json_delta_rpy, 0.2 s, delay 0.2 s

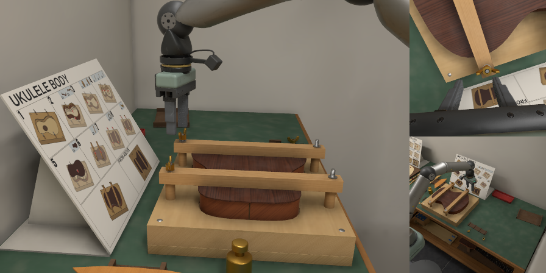R 673 -125 139, 0 0 -100, 26 97 0, 52. Base. Camera 543 750 398, 7 -95 -31, -100 -8 1

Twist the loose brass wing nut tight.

{"arm": {"position": {"x": -19.5, "y": -1.0, "z": -0.5}}}
